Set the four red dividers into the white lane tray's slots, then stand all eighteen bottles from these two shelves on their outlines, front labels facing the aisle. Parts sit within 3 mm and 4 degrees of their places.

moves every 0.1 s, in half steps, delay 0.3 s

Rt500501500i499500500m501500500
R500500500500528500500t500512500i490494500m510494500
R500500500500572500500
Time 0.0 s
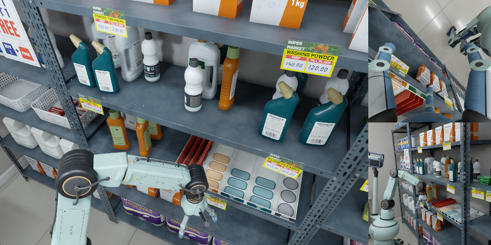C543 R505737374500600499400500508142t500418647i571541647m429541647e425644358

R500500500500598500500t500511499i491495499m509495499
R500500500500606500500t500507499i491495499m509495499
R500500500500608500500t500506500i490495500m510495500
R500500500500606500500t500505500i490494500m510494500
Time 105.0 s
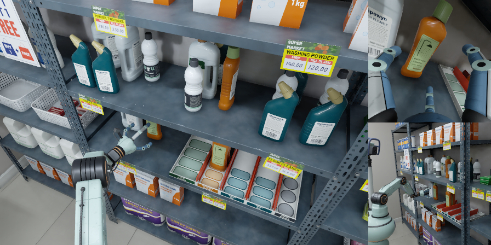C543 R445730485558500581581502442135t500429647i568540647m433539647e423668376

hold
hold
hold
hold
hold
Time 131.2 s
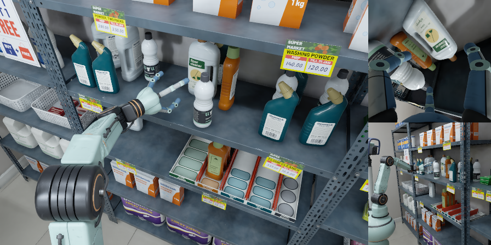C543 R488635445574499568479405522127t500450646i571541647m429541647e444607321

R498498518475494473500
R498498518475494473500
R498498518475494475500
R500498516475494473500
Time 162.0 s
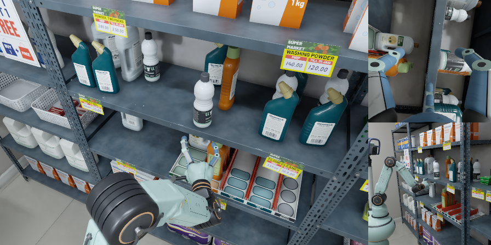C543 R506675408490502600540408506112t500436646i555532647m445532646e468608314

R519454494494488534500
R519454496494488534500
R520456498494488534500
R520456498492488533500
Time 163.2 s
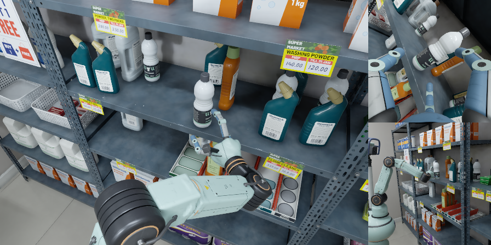C543 R518647405464502593586464535112t500436646i555532647m445532646e472608310

R508484519487496527500
R504490517492498521500
R502494514494498515500
hold
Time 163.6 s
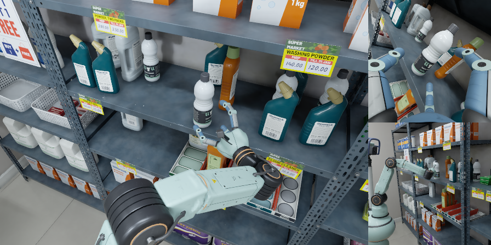C543 R521641408458502591590489542112t500436646i555532647m445532646e475610312

R502498502500500502500
hold
hold
hold
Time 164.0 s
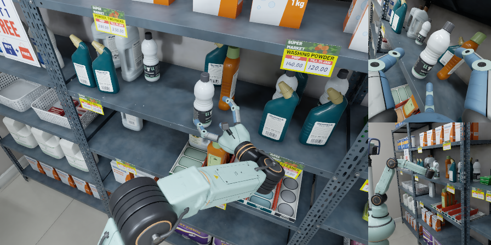C543 R521640410457502590590499543112t500436646i555532647m445532646e477611313

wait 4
R500502498
hold
hold
hold
R502500518
R502500538500502502500
R500502554
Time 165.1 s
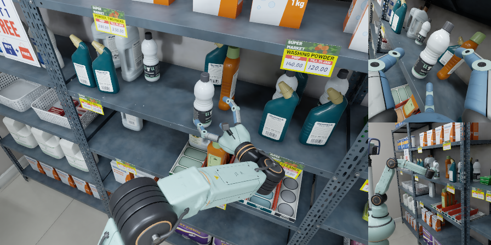C543 R521640410457501590590499543112t500436646i555532647m445532646e477611313

R499502560500502500500
R494500558500502500500
R490500551
R485500547
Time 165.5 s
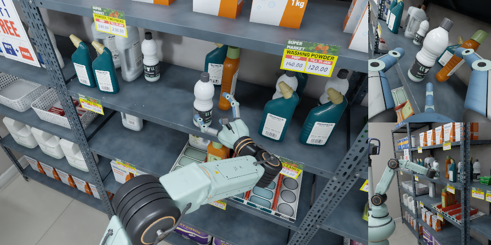C543 R522640417458501591591500542112t500436646i555532647m445532646e479613316

R483502542
R484500536
R487500529500502500500
R492500515
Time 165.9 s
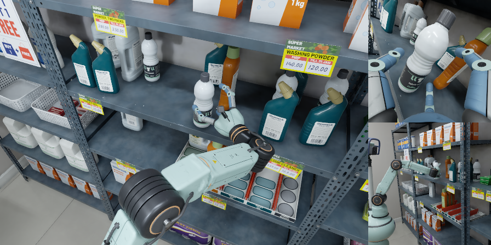C543 R520640429458501591591500542112t500436646i555532647m445532646e480616322

hold
R500500500
hold
Rt500513500i492495500m510495500
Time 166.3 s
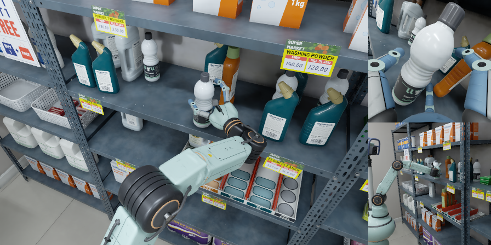C543 R517640435459501591591500541112t500436646i555532647m445532646e479616324

Rt500528500i481489500m519489500
Rt500527500i482489500
Rt500522500
Rt500527495i488492499m512491499
Rt500530493i485488498m513489499
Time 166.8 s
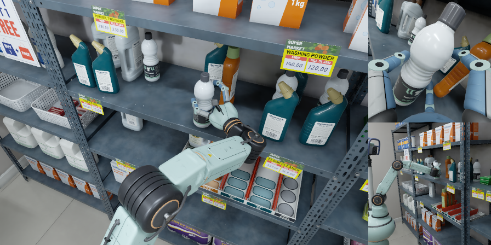C543 R517640436459501591591500541084t500452647i545526647m456526647e479616324

Rt500532491
Rt500532490i487485498m511487499
Rt500532490i488485499m510487499
Rt500532489m509486499
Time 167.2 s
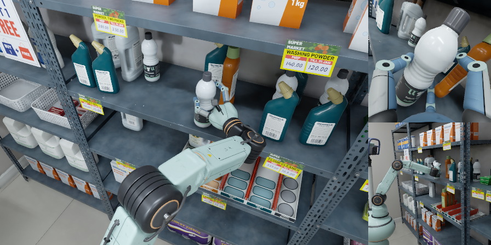C543 R517640435459501591591500541078t500458648i541529647m460529647e479616324

hold
hold
R502498500
R500494500
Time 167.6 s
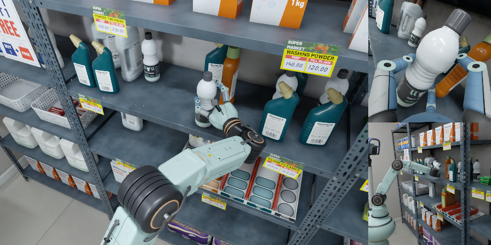C543 R517640435459501591591500541077t500462648i541530647m460531647e479616324

R498488500502500498500
R496480498
R496472496504500496500
R496472496
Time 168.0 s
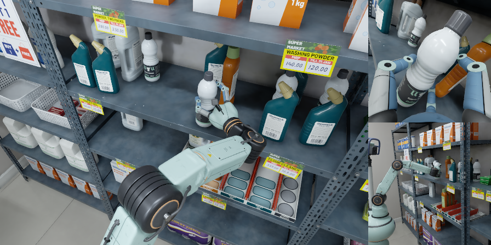C543 R517639435459501591591500541076t500463647i540532647m459531647e479616324

R498480496
hold
hold
hold
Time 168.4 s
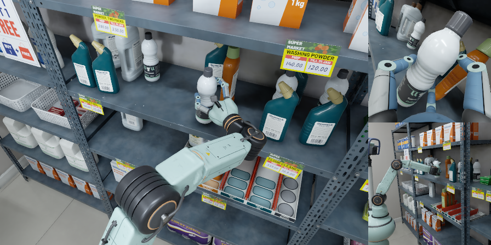C543 R516635435459500591591497541076t500464647i539532647m459531647e478615323

R503498474500506500500
R508498447500514500500
R513496421502520500500
R516500407500524500500
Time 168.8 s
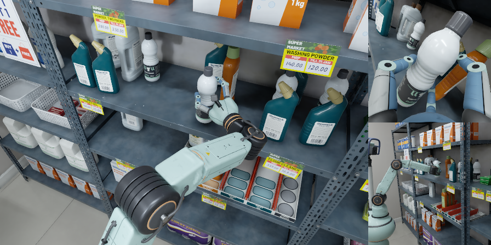C543 R516634434460500592591497540076t500464647i539532647m459531647e478615323

R518510405498526500500
R520518414500526500500
R526534424500526500500
R531550435500526500500
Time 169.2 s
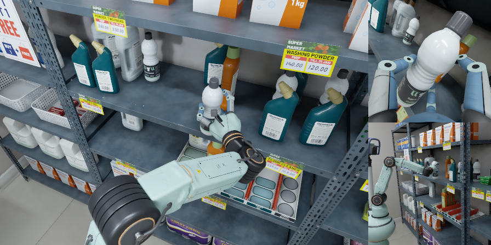C543 R520635417475499597597497525076t500464647i539532647m459531647e469608312

R539566442500528500500
R544578446498530500500
R546582449498530500500
R548582451500530500500
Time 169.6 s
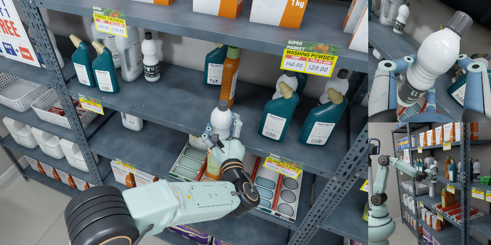C543 R526644400495499600600497505076t500464647i539532647m459531647e462604304

R547582453500530500500
R547584453498530500500
R546584451498532500500
R546584451500532500500
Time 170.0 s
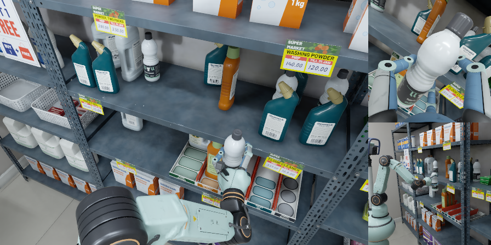C543 R537663389518499598598497482074t500464647i537532647m460531647e466605304

R545582453500530500500
R547582453500530500500
R547582453500532500500
R545584453498532500500
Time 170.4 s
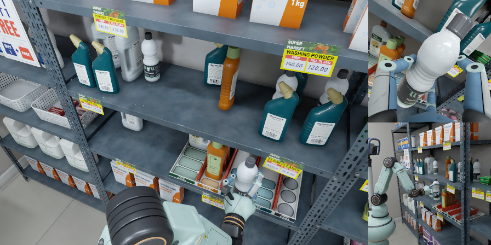C543 R548681378541498591591497459074t500464647i537532647m460531647e476609307

R542584450498532500500
R540584448500532500500
R538582450500532500500
R533576453500530500500
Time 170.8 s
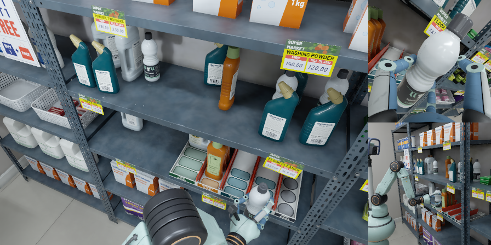C543 R560700367561499579579496439074t500464647i537532647m460531647e491618311

R524558462500524500500
R517540474500518500500
R507518487500510500500
hold
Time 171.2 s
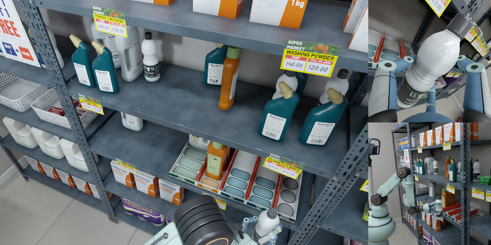C543 R568718356577498563563496423074t500464647i536532647m460531647e506632316

hold
hold
R500498500
hold
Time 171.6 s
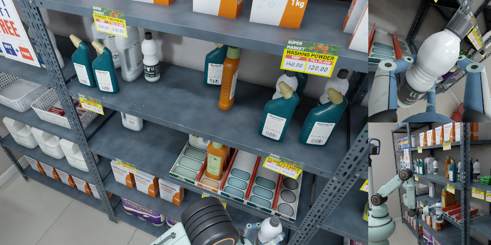C543 R570722353581498558558496419074t500464647i536532647m460531647e509637318

B502497500
B506491499
B511483499
B516476499
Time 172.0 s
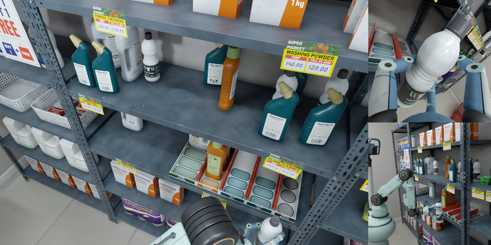C543 R570722353581498558558496419074t500464647i536532647m460531647e509637318

B518473499
B516475499
B512482499
B506491499
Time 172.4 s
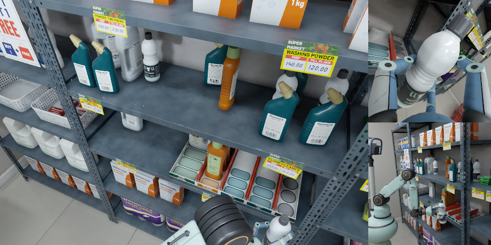C543 R580722354581498558558496419074t500464647i536532647m460531647e517637319

hold
hold
hold
hold
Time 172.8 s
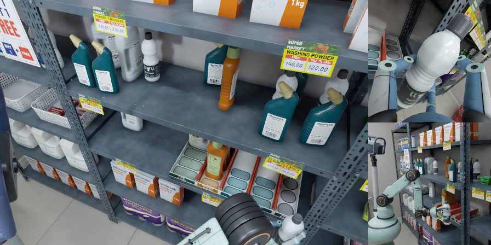C543 R589722355581499558558496419074t500464647i536532647m460531647e527637321

hold
hold
hold
R508496521
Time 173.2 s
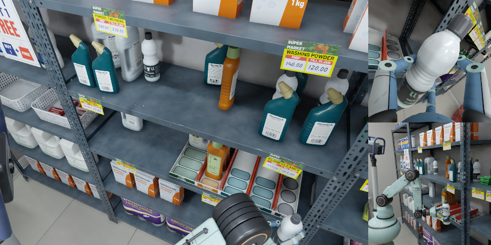C543 R588722355581498558558496419074t500464647i536532647m460531647e527637321

R517496544498500500500
R525496567
R531496584498500498500
R536496592
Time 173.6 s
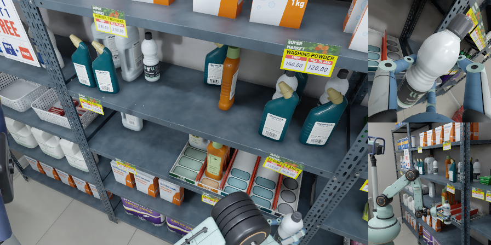C543 R589722358581499558558496419074t500464647i536532647m460531647e526637322

R538496591
R533494582
R530494574
R529496566500498500500
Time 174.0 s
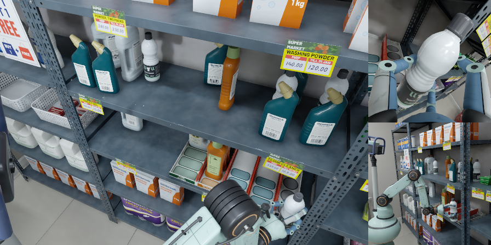C543 R597721377581498558558494419074t500464647i536532647m460531647e523639331

R529498562
R531498564
R531498566
R531498568500498502500
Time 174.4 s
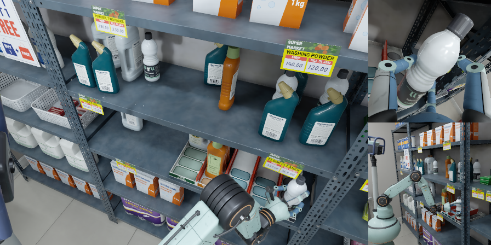C543 R604721393581498559558494419074t500464647i536532647m460531647e522643337

R531498568
R531498568
R533500568
R533498570500498500500
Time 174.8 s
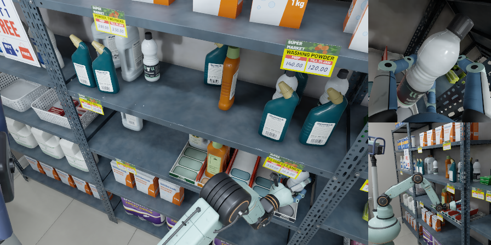C543 R611721407581499559559494420074t500464647i536532647m460531647e522648343

R533498570
R531506568
R529516566
R527524563
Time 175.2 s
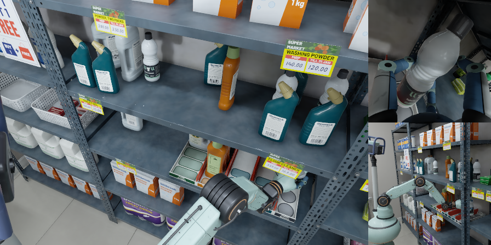C543 R619721423580499560560494420074t500464647i536532647m460531647e522657348

R526530557
R519528544
R513518532
R506508517
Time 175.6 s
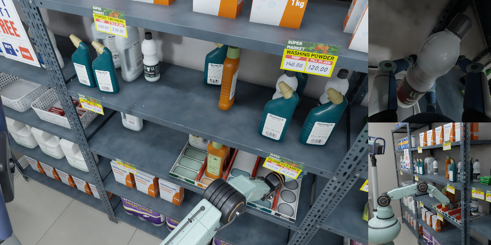C543 R625725438580499560559494420074t500464647i536532647m460531647e524671354

hold
hold
R500496498
hold
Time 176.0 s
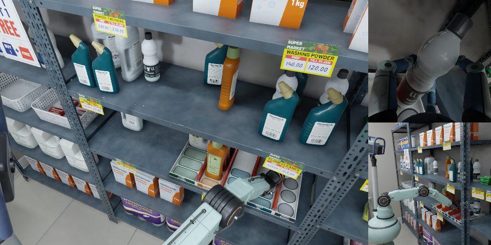C543 R628729444580499560559494420074t500464647i536532647m460531647e524683356

hold
hold
R506502505500498500500
R509506509502496500500
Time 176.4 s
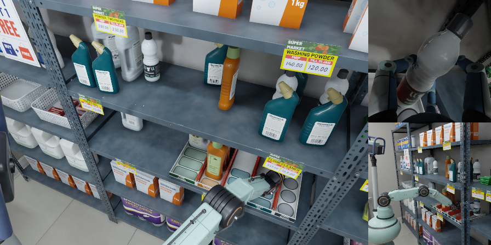C543 R628729444580499560560494420074t500464647i536532647m460531647e524683356

R507512507
R504512504
R500506502
hold
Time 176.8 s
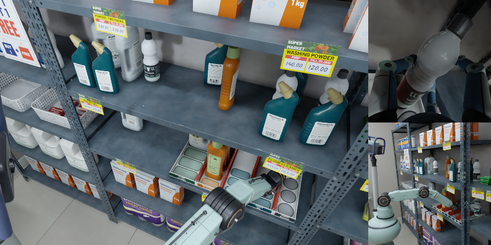C543 R629730445579498561561494421074t500464647i536532647m460531647e525686356

hold
hold
hold
hold
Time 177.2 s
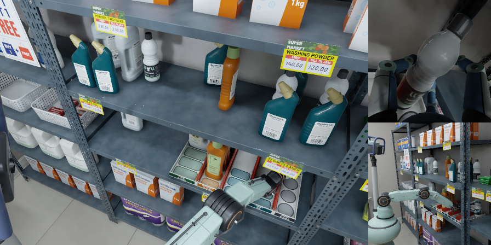C543 R630732445579498561561494421074t500464647i536532647m460531647e525689356

hold
R498496500
hold
hold
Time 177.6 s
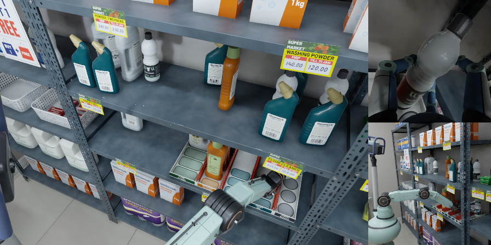C543 R630732445579498561561494421074t500464647i536532647m460531647e525689356

hold
Rt500476499i515509500m486508500
Rt500472499
Rt500470499i520512498m483510498
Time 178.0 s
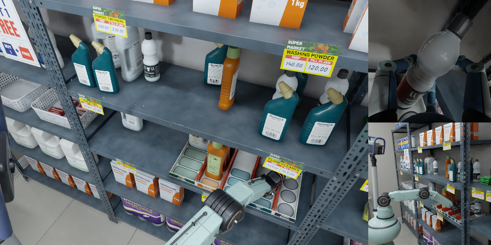C543 R629732445579498561561494421074t500464647i536532647m460531647e525689356

R500506500t500482498i515505499m487505499
Rt500501500i512499500m490501500
R500502500t500510501i509497501m493499501
Rt500511501i508498500m493500500
